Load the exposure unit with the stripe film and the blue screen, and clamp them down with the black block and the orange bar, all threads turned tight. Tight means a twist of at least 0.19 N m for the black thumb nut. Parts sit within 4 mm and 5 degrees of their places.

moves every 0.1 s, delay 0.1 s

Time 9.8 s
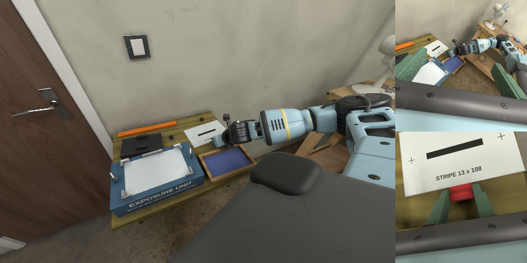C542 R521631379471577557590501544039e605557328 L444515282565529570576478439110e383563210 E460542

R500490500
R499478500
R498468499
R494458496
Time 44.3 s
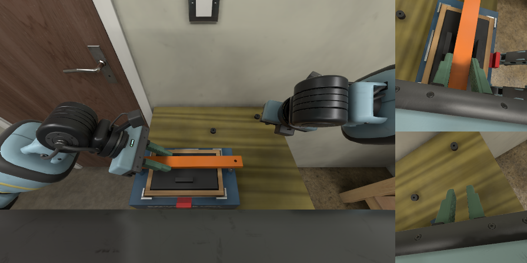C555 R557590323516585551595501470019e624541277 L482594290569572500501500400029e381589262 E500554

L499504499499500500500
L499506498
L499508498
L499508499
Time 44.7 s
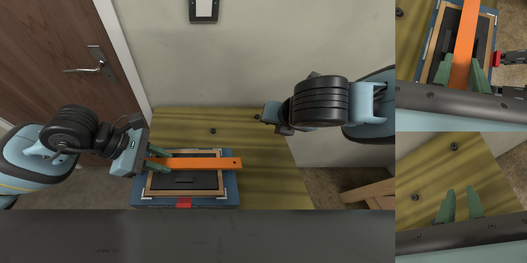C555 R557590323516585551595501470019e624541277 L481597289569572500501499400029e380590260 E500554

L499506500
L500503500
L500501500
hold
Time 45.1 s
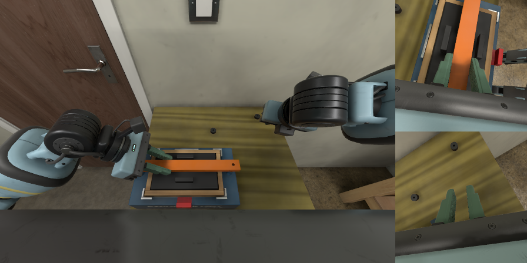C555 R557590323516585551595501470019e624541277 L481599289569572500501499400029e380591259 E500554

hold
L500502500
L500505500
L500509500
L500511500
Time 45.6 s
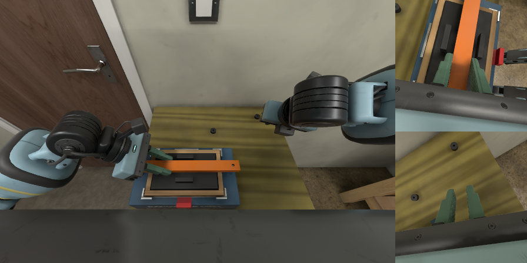C555 R557590323516585551595501470019e624541277 L481601289569572500501499400029e380591258 E500554

L500509500
L500506500
hold
hold
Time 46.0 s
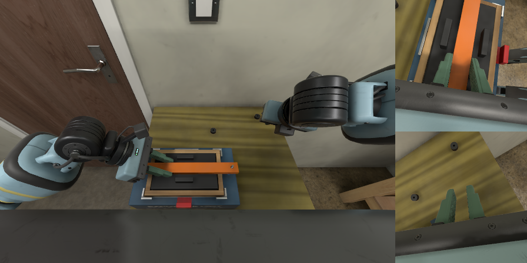C555 R557590323516585551595501470019e624541277 L481604289569572500501499400029e379592256 E500554

L500501500499500500513
hold
hold
hold
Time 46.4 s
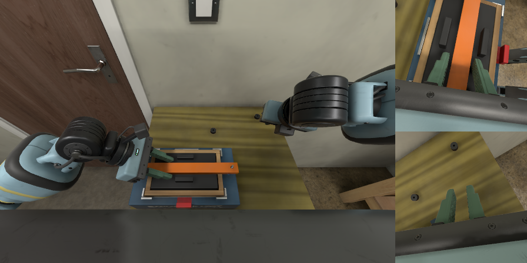C555 R557590323516585551595501470019e624541277 L481604289569572499501499400042e379592256 E500554

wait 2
R501503504499502500520 L500496500
R503506508497504501500 L500489500
R504509513495506502500 L500478500
R506512517493508503500 L501469501500500500497
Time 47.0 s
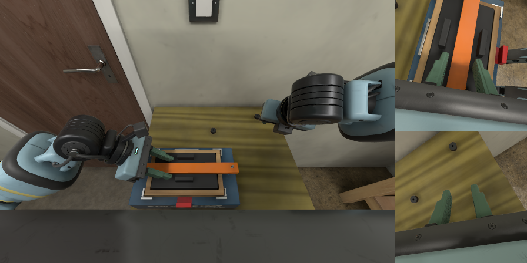C555 R558592325517586548594501466039e623542278 L481601289569572499501498400042e380591259 E500554

R508517524491512504500 L505470507500497503500
R509521530490515505500 L510476515500493506500
R509524533489516506500 L516486523499488509500
R510524535489517508500 L520496529498485511500
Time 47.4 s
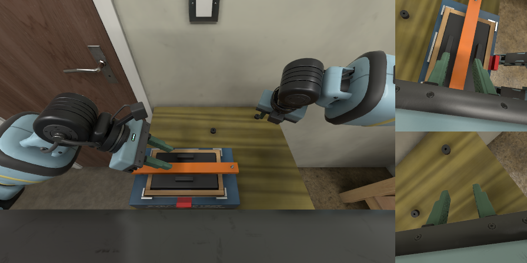C555 R561600336518593531586501449039e618546283 L484590293564576504508499400039e388587273 E500554

R510524536489517509500 L522504533498483513500
R510524537489517509500 L523510535497482514500
R509524536490517510500 L523515535496481514500
R508523534492517510500 L523518535495481513500
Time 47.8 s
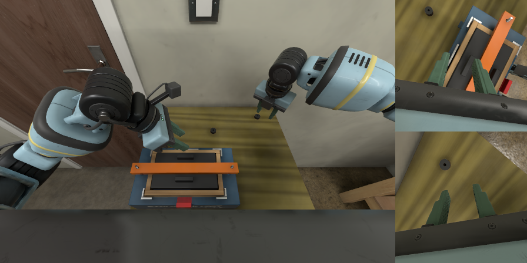C555 R565610352510599510570500428039e610552289 L494592308546588514533498406039e406583288 E500554

R506523528494513508500 L524521535494481513500
R504522519496509505500 L524524535493481513500e542481522
R502517510499505503500e490506505 L524527535492481513500e542480519
R501511504 L523528534491481511500
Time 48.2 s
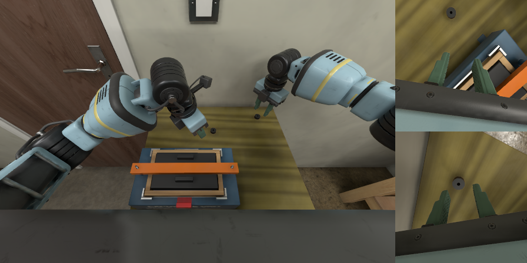C555 R567620362500600500556500417039e601556293 L504602323522596514558498419039e425576297 E500554

L523527530491482510500e547488508
R500502500 L521526528492483508500e545483507
L518525524493486506500
L514526519494489505500
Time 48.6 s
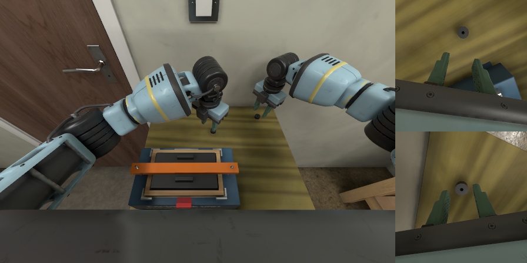C555 R567622363500600501556501417039e601557293 L515615337504600503579499439039e445570299 E500554

L509523512496493503500
L504517506
L501511502
L500504500500500499500
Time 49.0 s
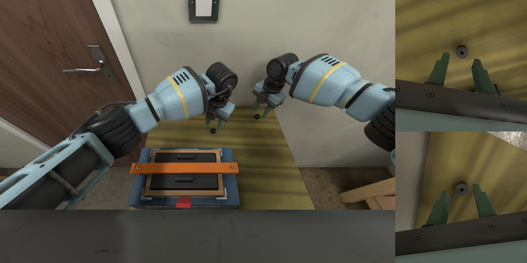C555 R567622363500600501556501417039e601557293 L517622340501600500583499444039e453570298 E500554

hold
hold
L500501500
R499503499499500501500 L500504501
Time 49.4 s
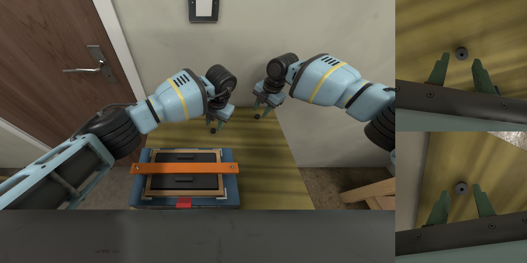C555 R567622363500600501556501417039e601557293 L517622340501600499583499444039e452570298 E500554

R499507498 L500508501
R499512498500500501500 L501514500
R499515499 L501518500500500499500
R500513500 L501516500
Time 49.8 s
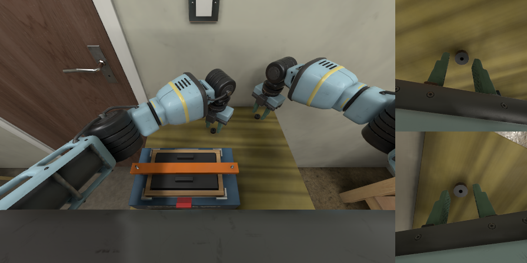C555 R567627362498600500556501417039e601559293 L518629340502600499583498444039e453572297 E500554

R499509501 L500511501
R499505500 L500505500
R500502500
hold
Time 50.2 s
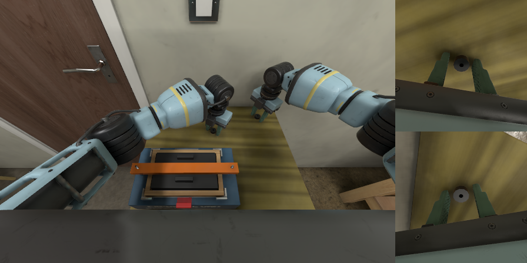C555 R566629362498600500556501417039e600561293 L518631340502600499583498444039e453574297 E500554

R500499500500500500460 L500500500500500500461
R500500500
hold
hold
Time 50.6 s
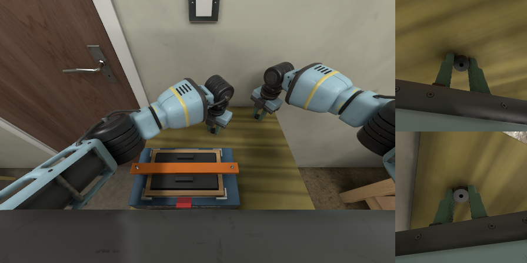C555 R566629362498600500556501417024e600561293 L518631340502600499583498444023e453574297 E500554

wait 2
R500495500 L500495500
R500489500500499500500 L500489500
R497479496500496500500 L498480498500498500500
R493472489500491500500 L493472494500494500500
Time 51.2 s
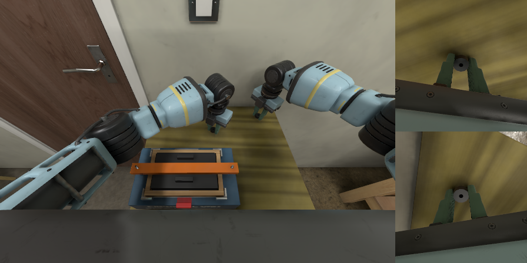C555 R566624361498600500558501418024e602559293 L517626340502600499584498445023e452572297 E500554

R485471477500481500500e517484493 L483468485500487500500
R478475465500471500500 L474470476499480500500
R474478458499465500500 L468472472499476500500e458497504
R473479457499464500500 L467471471499474500500e454484505
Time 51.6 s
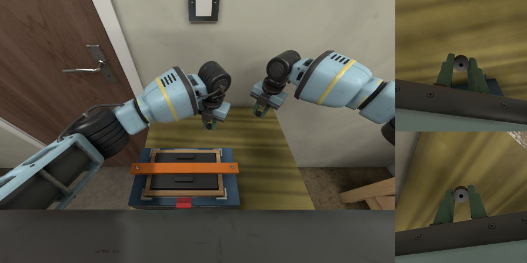C555 R558613348499600501584502446024e609553289 L507613331502600500595498469023e437571299 E500554

R473479457499464500500 L467472471499474500500e454474505
R473479456499463501500 L466473470499474500500e455469503
R473479456499463501500 L465474469499473500500e456464500
R472479457500463500500 L465474468498472500500e457464496
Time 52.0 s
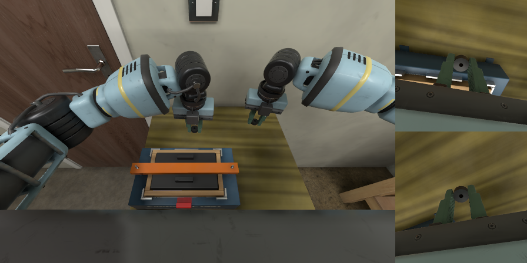C555 R548604332498600500600502491024e613549287 L494602320502600501600498502023e417558300 E500554

R472479457500463500500 L464477468498471500500e459474491
R472478457500463500500 L463481467498471500500e460486487
R472478457500463500500 L462484466499471500500
R473479457499464500500 L462488466499470500500
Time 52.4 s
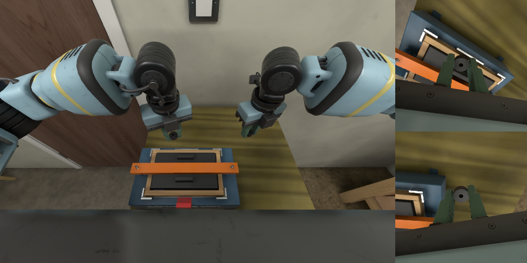C555 R536595313499600501589501545024e610545289 L478593306502600500590499543023e400551295 E500554

R473480458499464500500 L462493466499470500500
R475485461500466500500 L463499468498472500500
R480499469500473500500e483497510 L470507475498478500500
R487513478499482500500 L480512482499484500500
